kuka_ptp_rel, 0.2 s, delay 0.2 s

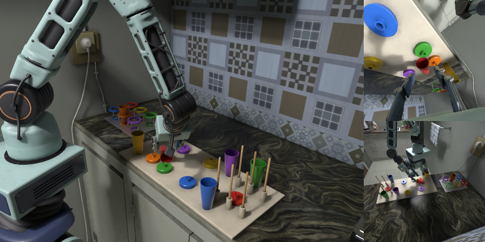R joints 59 31 -3 127 58 50 29, 347 -217 83, 49 42 -76, -64 77 0, 63. Torso joints 390. Base. Camera -378 -642 560, 81 41 -42, 46 -89 2

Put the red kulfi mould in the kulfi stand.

PTP_REL {A1 0.19, A2 2.29, A3 0.21, A4 -0.21, A5 1.57, A6 -1.14, A7 -2.38}
